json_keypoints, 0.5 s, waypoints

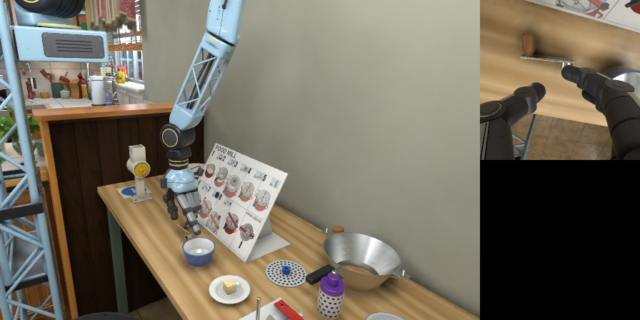R 337 -189 91, 0 -1 -100, 23 -97 1, 52, tips 0 -33 176, 30 11 178, 0 43 178, -30 126 155. Camera -10 -1066 592, 52 80 -30, 84 -54 3
{"arm": {"points": [337.4, -187.8, 210.9, 328.5, -153.9, 90.6, 345.2, -224.3, 91.3], "thumb": [0.0, -33.1, 175.7], "index": [30.3, 10.6, 178.1], "middle": [0.0, 42.5, 177.7], "ring": [-30.3, 126.2, 155.3]}}

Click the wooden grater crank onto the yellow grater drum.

{"arm": {"points": [354.6, -182.5, 164.2, 343.8, -149.5, 43.7, 361.7, -220.0, 44.7], "thumb": [0.0, -33.4, 175.2], "index": [30.3, 11.0, 178.0], "middle": [0.0, 43.1, 177.8], "ring": [-30.3, 126.2, 155.2]}}
